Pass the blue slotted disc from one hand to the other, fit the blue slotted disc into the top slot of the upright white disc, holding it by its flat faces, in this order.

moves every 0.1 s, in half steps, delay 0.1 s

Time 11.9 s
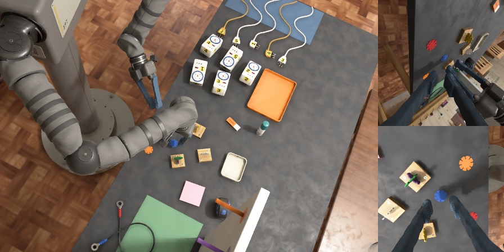C566 R513834384495600502410494544036e447757337 L493827411546555430566426486013e504727491

L441530546481470451500e491766539
L455518541488478441500e463750553
L477530516496486432500e441720540
L493550486500490432500e423682517
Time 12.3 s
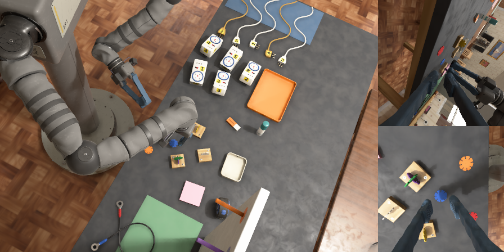C566 R513834384495600503410495544036e447757337 L485833417569531435541409501013e501770497

L500560470502494438500e418646501
L502556470502496446500e424614497
L502548476501496456500e434586496
L501534480502498468500e452558495
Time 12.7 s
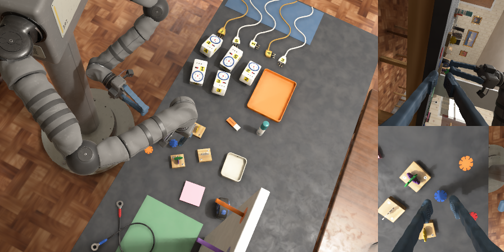C566 R513834384495600503410494544036e447757337 L485843413578506438507400500013e487792497

L499518488
hold
hold
hold
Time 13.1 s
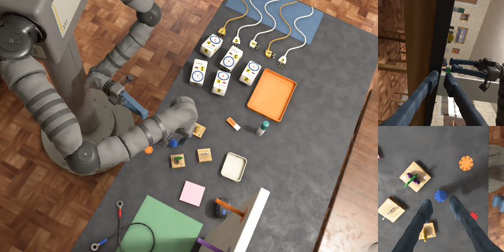C566 R513834384495600503410494544036e447757337 L485845411579500438500400500013e484796497

R496518500
R494536502
R492550503
R496548502e494532506
R498540500
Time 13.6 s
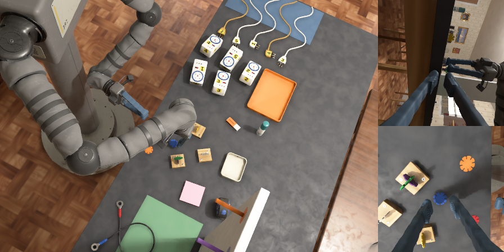C566 R513840384495600503410494544036e446761338 L485845411579500438500400500013e484795497

R498530500
R500518500
hold
hold
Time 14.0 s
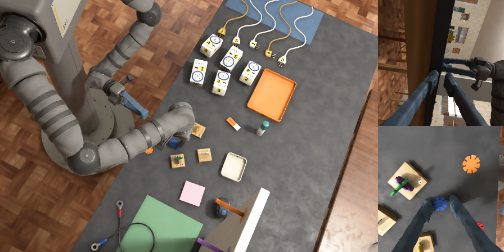C566 R512844384495600503410495544036e446763339 L485845411579500438500400500013e484795497

R488506505500500500500
R477506512
R459506519
R448506526
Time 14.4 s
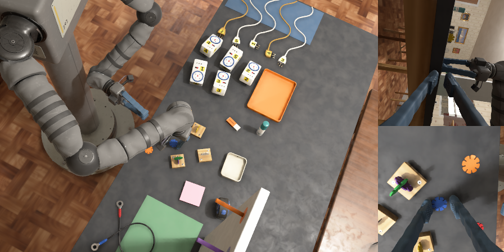C566 R511844385496600502410496544036e444763338 L485845411579500438500400500013e484795497

R440506528
R436506530
R434506530
R434508530
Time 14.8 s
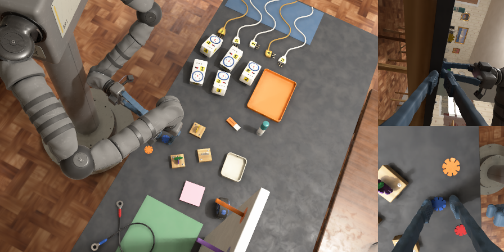C566 R501844390497600502410496544036e440764335 L485845411579500438500400500013e484795497

R436508530
R438508528
R442508526
R449508521
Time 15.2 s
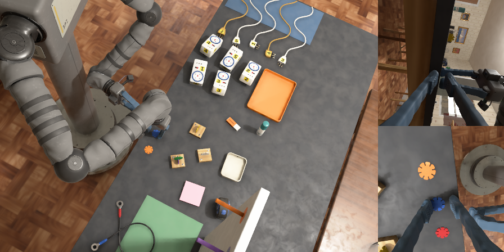C566 R491844395497600502410497544036e437765333 L485845411579500438500400500013e484795497

R459508517
R469508514
R479508509
hold
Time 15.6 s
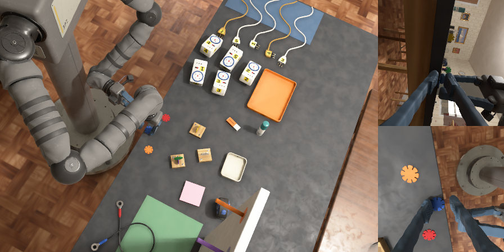C566 R485844398497600502410496544036e435765332 L485845411579500438500400500013e484795497

hold
hold
hold
hold
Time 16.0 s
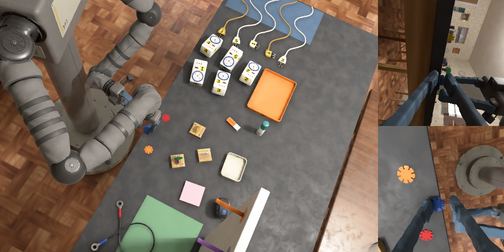C566 R485844398497600502410496544036e435765332 L485845411579500438500400500013e484795497

R492508501
R490508503
R492504501
R496494500
R502462500502502504500
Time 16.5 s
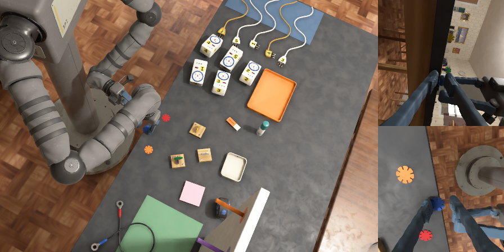C566 R484844398496600502410496544036e435765332 L485845411579500438500400500013e484795497

R510426499505504508500 L500500498
R526400500515508521500 L493500484500492500500e476522496
R542396503526514536500 L488500469500482500500e451542487
R557400506535518546500 L481500453498476500500e426558477
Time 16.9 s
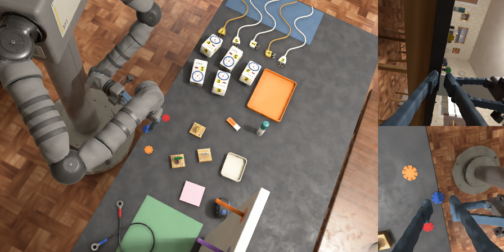C566 R486832398489599507412487546036e438759332 L485845410580500440500400500013e481798496

R563406508539522550500 L483500449500474500500e418554467
R565412508539522550500 L491500452500476500500
R563416508539522550500 L501500460500482500500
R559422508537520546500 L512500473500490500500
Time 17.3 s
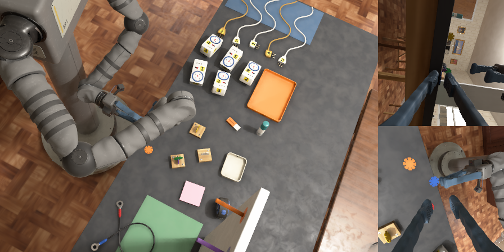C566 R497815399464587532428452550036e449754339 L482845401588500453500400500013e468806490

R553430507533518540500 L517500483e493500490
R544442505526514532500
R534454504520510525500
R522472503511506515500
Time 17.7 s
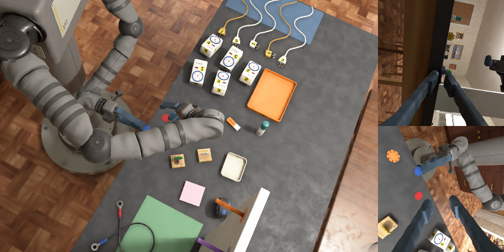C566 R505804400450571551445429545036e457751345 L484845398590500456500400500013e467806488

R510488499505504508500
hold
hold
hold
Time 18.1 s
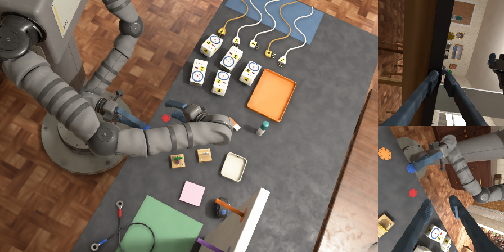C566 R508801400447564556452423542036e461749349 L485845398590500456500400500013e467806489

L500500500500500500487
hold
hold
hold
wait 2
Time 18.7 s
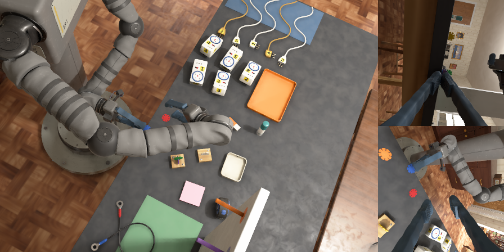C566 R508801400447564556452424543036e461750349 L485845398590500456500400500001e467806489

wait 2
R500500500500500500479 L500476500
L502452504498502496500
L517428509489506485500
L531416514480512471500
